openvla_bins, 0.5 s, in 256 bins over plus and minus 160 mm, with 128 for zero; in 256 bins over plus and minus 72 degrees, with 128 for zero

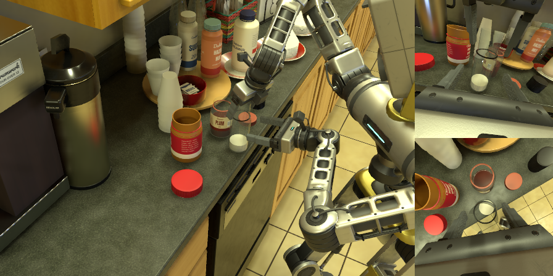R 98 -84 1329, -26 55 79, 74 -41 53, 78. L 147 -28 1339, -87 -20 45, 48 -55 68, 87. Camera 934, 3 -76 -64

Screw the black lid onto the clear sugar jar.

146 85 101 127 128 125 180 128 128 128 128 128 128 201
